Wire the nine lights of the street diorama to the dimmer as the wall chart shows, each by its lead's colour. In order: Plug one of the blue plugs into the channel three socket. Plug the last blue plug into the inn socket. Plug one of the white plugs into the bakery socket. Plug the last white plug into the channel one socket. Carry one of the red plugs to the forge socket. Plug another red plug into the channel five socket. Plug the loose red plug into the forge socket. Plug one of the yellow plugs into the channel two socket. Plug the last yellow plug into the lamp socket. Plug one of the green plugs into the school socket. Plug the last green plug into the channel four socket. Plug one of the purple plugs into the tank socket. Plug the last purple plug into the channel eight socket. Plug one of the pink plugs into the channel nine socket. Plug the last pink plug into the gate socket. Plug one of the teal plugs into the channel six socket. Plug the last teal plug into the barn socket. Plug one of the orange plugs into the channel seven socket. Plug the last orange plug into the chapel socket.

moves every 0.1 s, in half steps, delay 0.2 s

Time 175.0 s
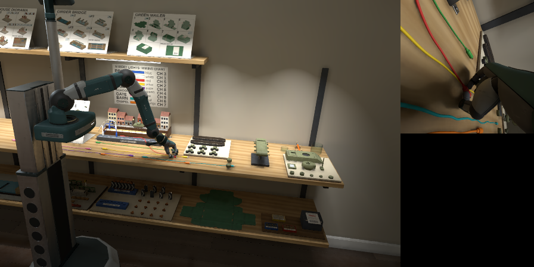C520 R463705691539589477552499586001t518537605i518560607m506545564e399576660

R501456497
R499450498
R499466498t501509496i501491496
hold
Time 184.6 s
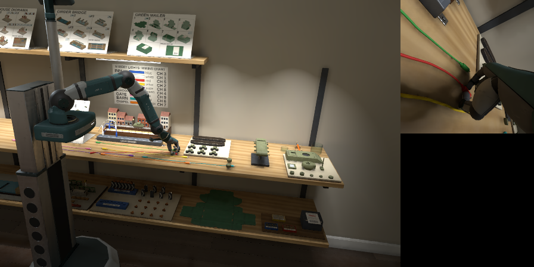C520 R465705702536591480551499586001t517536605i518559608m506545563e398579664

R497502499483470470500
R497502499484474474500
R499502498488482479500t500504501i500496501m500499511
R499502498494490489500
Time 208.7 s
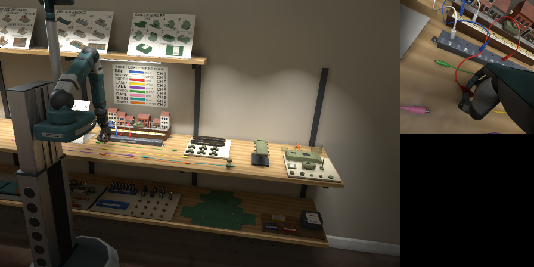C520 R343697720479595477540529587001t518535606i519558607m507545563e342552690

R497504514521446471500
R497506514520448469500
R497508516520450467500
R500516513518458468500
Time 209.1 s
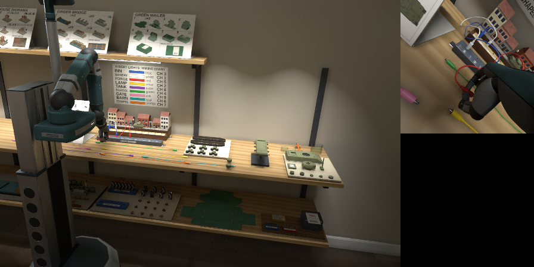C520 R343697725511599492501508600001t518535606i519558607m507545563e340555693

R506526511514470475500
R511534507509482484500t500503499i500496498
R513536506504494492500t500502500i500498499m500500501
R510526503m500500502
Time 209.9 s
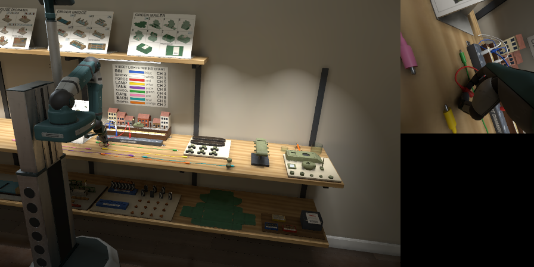C520 R346705728532595508477500597002t518534606i518558607m507545565e340566699

R499502498510472475500
R500502500510468469500
R500504500511468466500
R499504498510470469500
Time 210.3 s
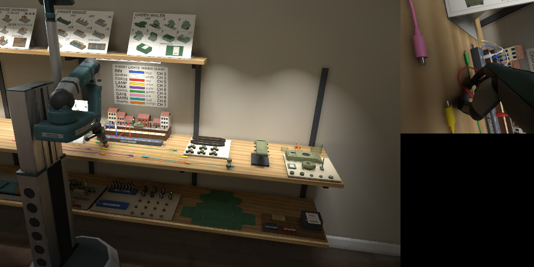C520 R347705729543588519462499592004t518533606i518559607m507545563e339570700

R499504498507476474500
R500504500506486483500t500504501i500496501m499499511
R500504500504494492500
Rt500501500i500501501
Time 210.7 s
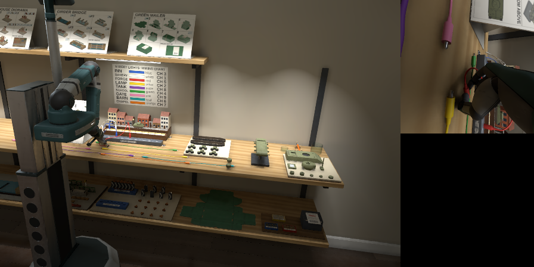C520 R347705729555577534445503583004t518533606i518560607m507545564e338574702

Rt501502499i500499500m500500502
Rt501504497i500497498m500500498
Rt501506497i501495498m500500497
R501504497507492489500m500500497
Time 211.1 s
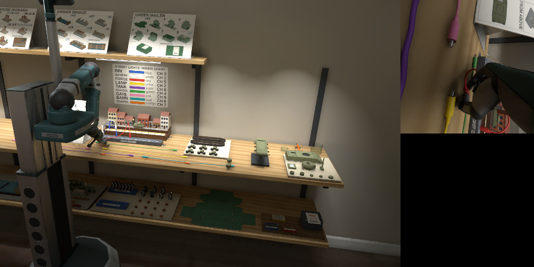C520 R347705729556575535444503583001t517535606i518559607m506543573e338574702

R501504497519480472500m500500497
R501504497523480470500m500500497
R501504497513490482500m500500497
Rm500500497
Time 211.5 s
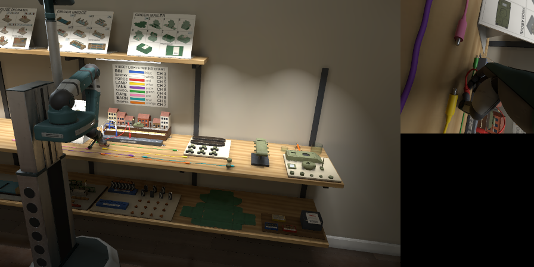C520 R347704730561564546437503578001t517535606i519558607m506543570e338581704

hold
Rm500500497
Rt501510495i501491496m500501498
R500504500t502516491i502486492
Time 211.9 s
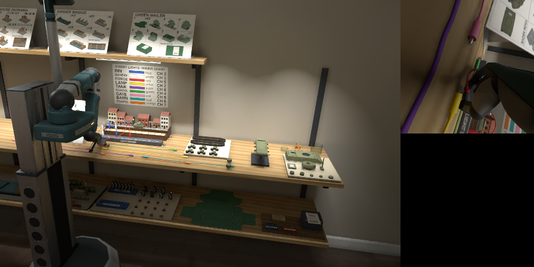C520 R347704730562560550435503576001t517535606i519559607m506543566e338583705

R500496500t502518490i503484491m500501498
R500482500t503518490
R503464501501502502500
R508440510500506506500t503516491i501485491
R516424515502514516500t503512493i501488493m500501499
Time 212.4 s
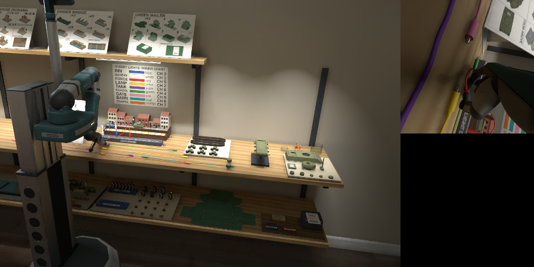C520 R347702730562560550435504576001t516536606i520558607m506545563e337578703

R528418517503526531500t502508496i500492496m500501498
R536418512505536543500m500501499
R539418502507540547500
R538424494509542546500
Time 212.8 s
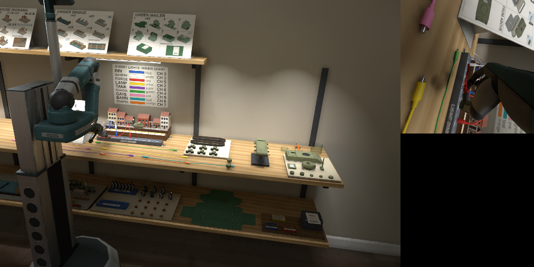C520 R351686733558569542447492585001t516535607i519558608m506545562e340558695

R540428492510542545500
R540434494510542545500
R541442495510542545500
R543452495512542545500
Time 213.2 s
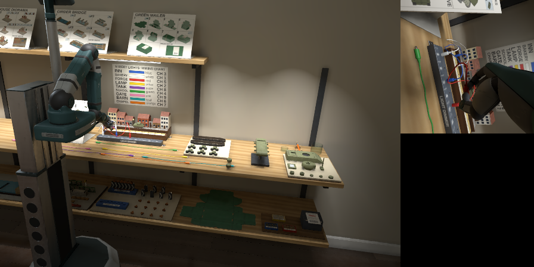C520 R359669731540586531486472595002t517535607i518558608m506546562e344542682

R544462497514542544500
R544474499514542544500
R544486499516542543500
R545496496518544542500
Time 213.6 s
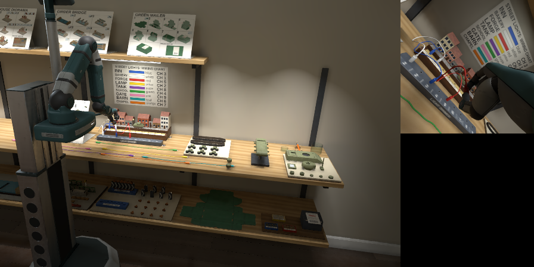C520 R366661731522593530521465591002t517535607i518558608m506546562e347535673

R544508492518544542500
R544520492518542542500
R543530490520542542500
R543536490522542541500
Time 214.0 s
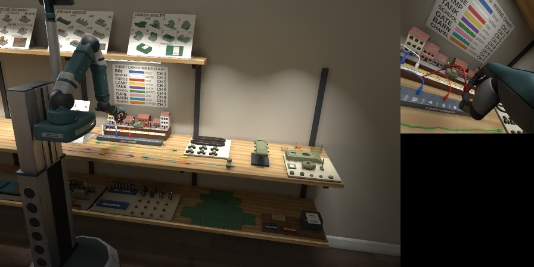C520 R374661730502592539559468574002t517535607i518558608m506546562e353537673

R545538488522542541500
R542538487521540539500
R538534488520536535500
R532528488517530528500
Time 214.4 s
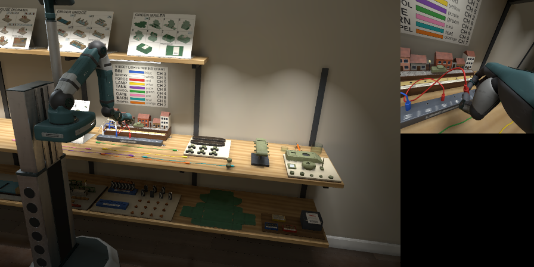C520 R382669729489584554586481547002t517535607i518558608m506546562e361545677

R524522491514524520500
R517516494509516514500
hold
R504500499501502502500
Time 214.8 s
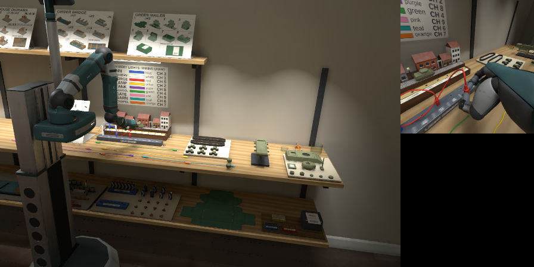C520 R388674728486574566596495527002t517535607i518558608m506546562e366551680

hold
hold
Rt500509495 B497500500
B488500500
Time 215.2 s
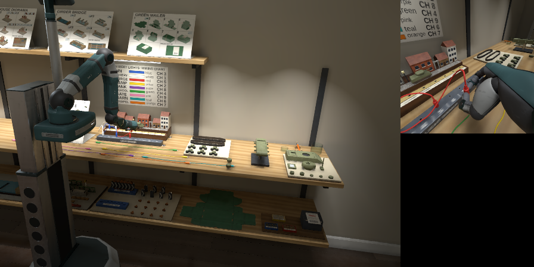C520 R389675728486573567597496525002t517535607i518558608m506546562e367551679

B476500500
B463500500
B452500500
B444500500
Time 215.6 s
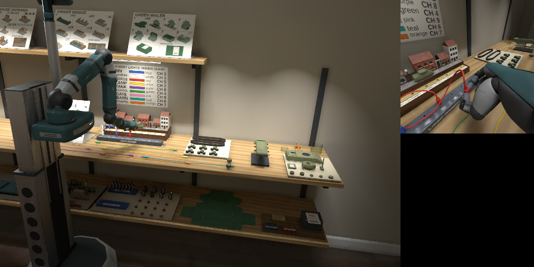C520 R382675729485573567597497525001t516535607i518558608m506546562e357551681

B439500500
R499500498 B435500499
B435500499
B439500499
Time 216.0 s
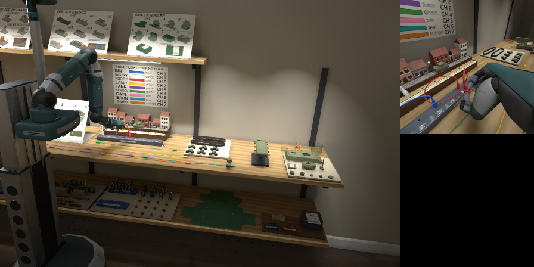C520 R354675733486573567597496525001t516535607i518558608m506546562e332551685

B445500500
B454500500
B464500500
B476500500
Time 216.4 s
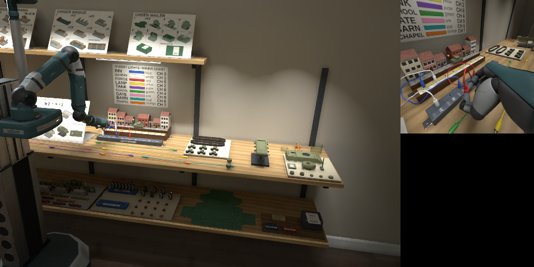C520 R333675736486573567597496525001t516535607i518558608m506546562e309551688

hold
hold
hold
hold
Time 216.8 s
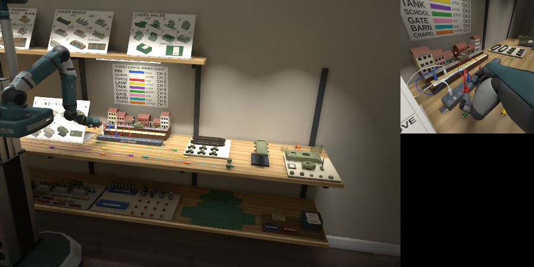C520 R325675737486573567597496525001t516535607i518558608m506546562e303551689

hold
hold
hold
hold
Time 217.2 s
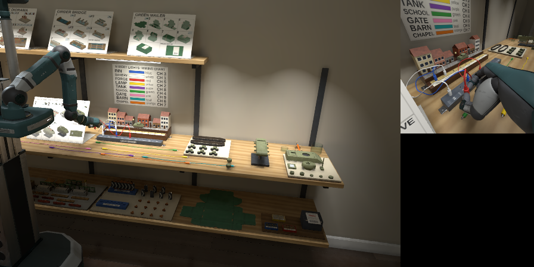C520 R325675737486573567597496525001t516535607i518558608m506546562e303551689

hold
R512494515
R528490534
R540486551
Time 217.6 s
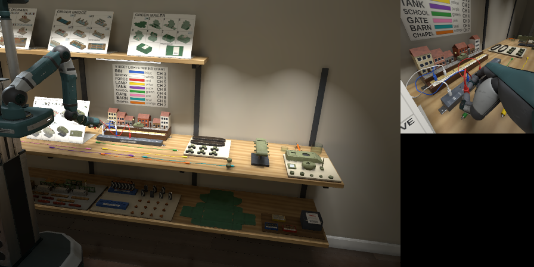C520 R325675737486573567597496525001t516535607i518558608m506546562e303551689

R550482560500502500500
R562478573t501509495i502491495
R571476582500502500500t501511494i502489494m500499501
R577476585t502513493i503488493
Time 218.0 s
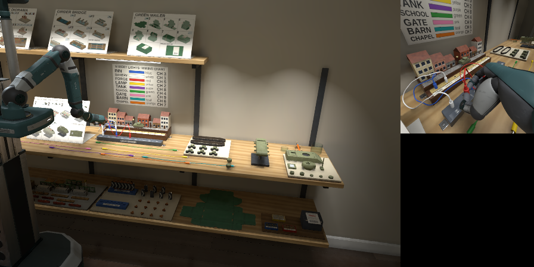C520 R335671749486573567597496524001t516535607i518558608m506546562e303551688

R579476586500502500500t502515491i503486491
R580486588500502500500t503516490i502485490
R575502585t504516490i499485490
R552538570i501484489
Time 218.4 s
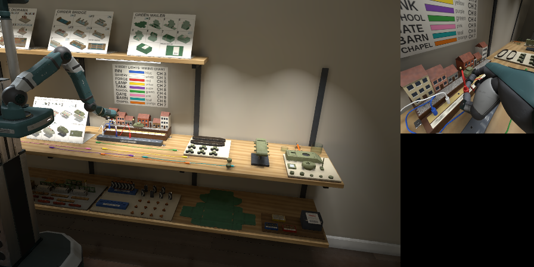C520 R350667768487573567597497523000t514537606i522558608m506545563e306555690

R527570550
R511582528502498499500i504483488
R502576512
R499560503
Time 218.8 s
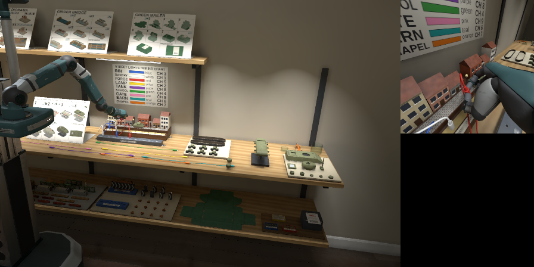C520 R360676782487573567597497523000t513537606i519558608m506545563e310571697

R499540498t506515491i503485489
R501522497t506511494i503488492m500501499
Rt505507497i501492495
Ri499493495
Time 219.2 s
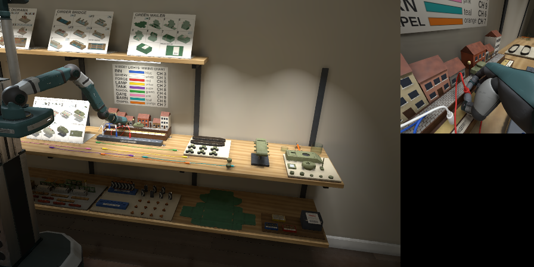C520 R359687783487573567597497523000t513536606i519558608m506545563e311579699

hold
hold
hold
hold
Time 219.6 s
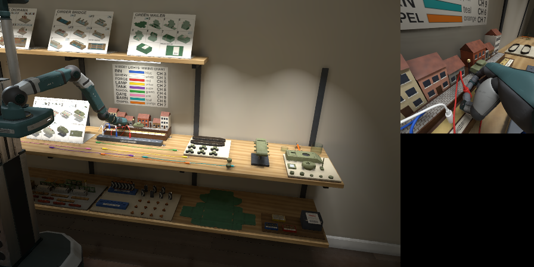C520 R360688783487573567597497523001t516535606i518558608m506546562e311579699

hold
hold
R498502501504500499500
R498504501508502499500
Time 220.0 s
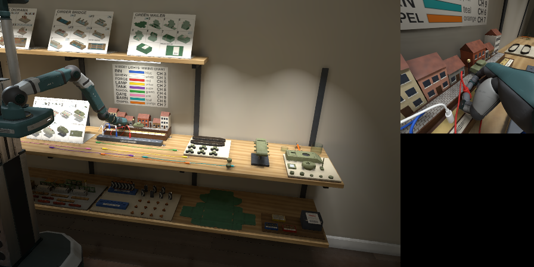C520 R360688783487573567597497523001t516535606i518558607m506546562e311579699

R499506503515504499500
R498506505516504498500
R497508503515504499500
R499504503513502500500
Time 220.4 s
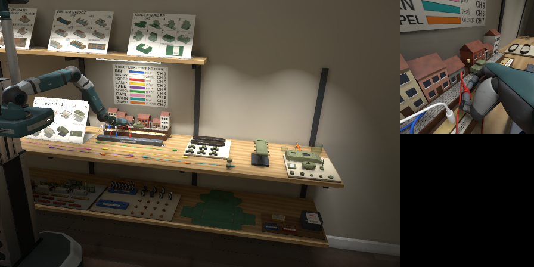C520 R359688784489568573598494521001t516535606i518558607m506546562e311583700

R498502501
R500502500502500499500
R500500500
hold
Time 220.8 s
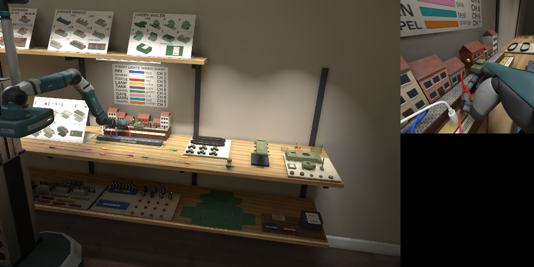C520 R359689784490563577598492519001t516535606i518558607m506546562e311585700

hold
R501502497
R502506499
R502510499
R500508500
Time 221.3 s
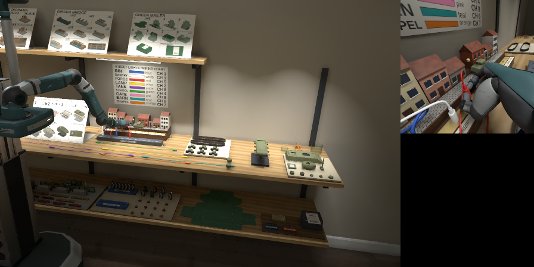C520 R359690784490563577598492519001t516535606i518558607m506546562e311586700

R499504498493498498500
R500502496486494497500
R502502493483494496500
R502500493483494496500
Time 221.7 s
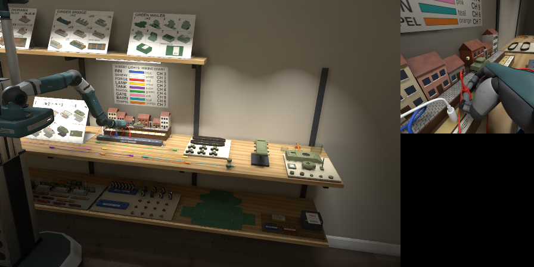C520 R359691784490566575598492521002t517535606i518558607m506546562e311585700

R502500495483492496500t500511494i502491495m500499501
R502500495484492497500t499513493i502489494
R500500496489496500500t499515492i502488493
Rt500516490i503486492
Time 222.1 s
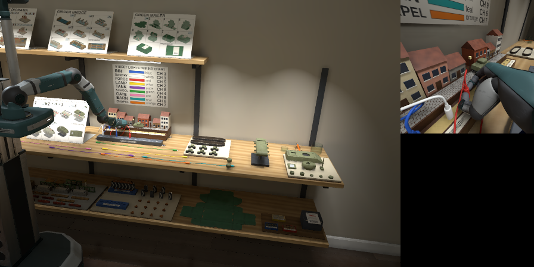C520 R360691783488574566596491527002t518535607i519558607m506545562e311582699

Rt500518489i503485490
Rt501519489i503484490
hold
hold
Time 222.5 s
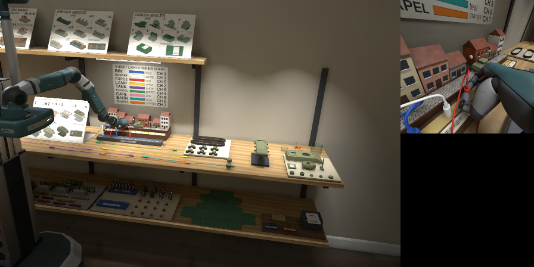C520 R359691783488576563596492528001t517535607i519558607m506545563e311582699

R502502499
R502504499
R502506499
R502510499
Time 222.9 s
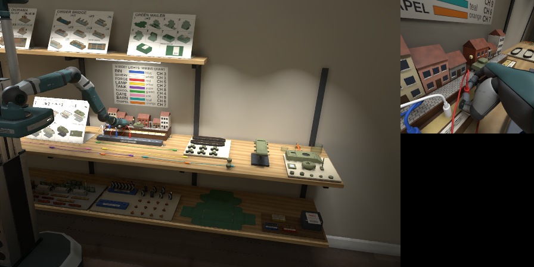C520 R359691783488576563596492528001t517535607i519558607m506545563e311582699

R502510499
hold
R502508499
hold
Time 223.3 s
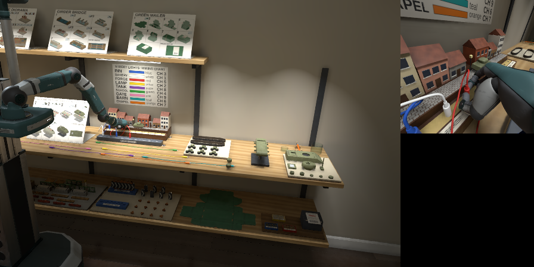C520 R359692782488576563596492528001t517535607i519558607m506545563e312582699

hold
R502510499
R502512499
R502512499
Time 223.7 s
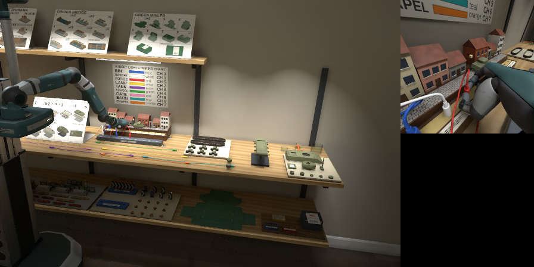C520 R359692782488576563596492528001t517535607i519558607m506545563e312583699

R502512499
R502514499
R502516499500500500500
R502518499
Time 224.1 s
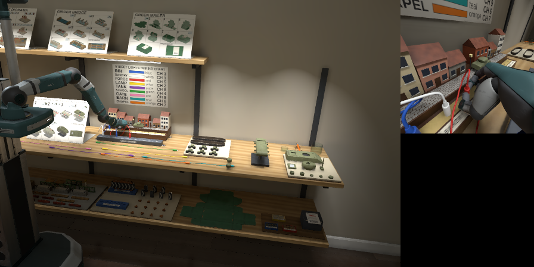C520 R360692782488576563596492528001t517535606i519558607m506545563e312583699

R502518499
R502516499
hold
hold
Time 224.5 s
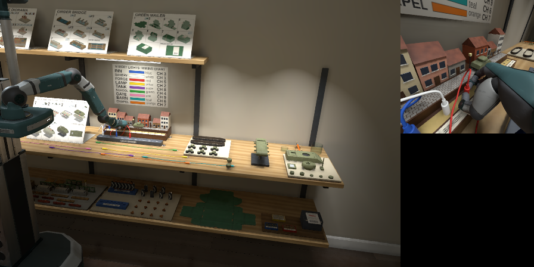C520 R360694782488576563596492528001t518535606i519558607m506545563e312584699

hold
R502512499
R500514500t500518489
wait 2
R501506502
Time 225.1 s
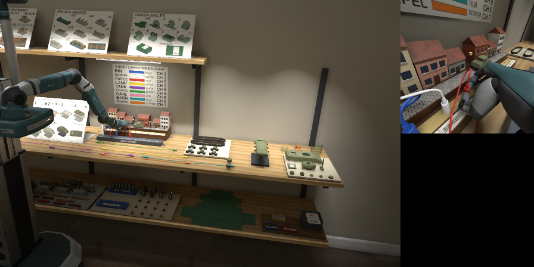C520 R360694782488576564596492528001t518535606i519558607m506545563e312585700

R499498503t499514492i502487493
R499496503t500505498i501495498
Rt500499500i500501500
Rt501496500i500503499
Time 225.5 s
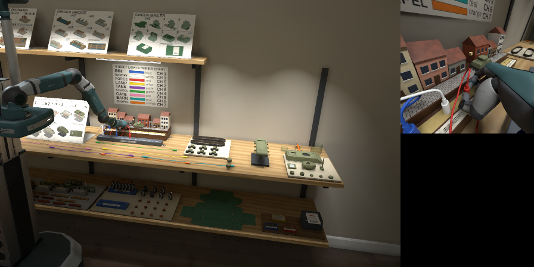C520 R360694782488577563596492528001t517535607i519557608m506545563e312584699

Rt501494500i499506499
Rt500493500i498508500m500499505
Rt500496500m500498507
Ri499503501m500498508
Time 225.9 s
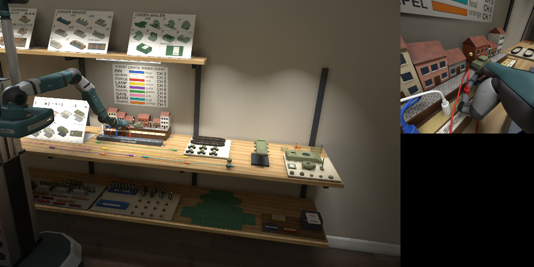C520 R360693782488576563596492528009t517529607i518563607m506544564e312584700

R499498498m500500506
R501492487m500501504
R505480474500502500500m500501503
R505454474500502500500
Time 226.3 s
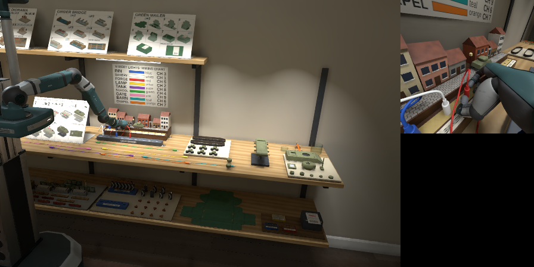C520 R360693782488576563596492528012t517527607i517566608m506543572e312583699

R502428482500502500500
R498404490
R493392488
R477398466
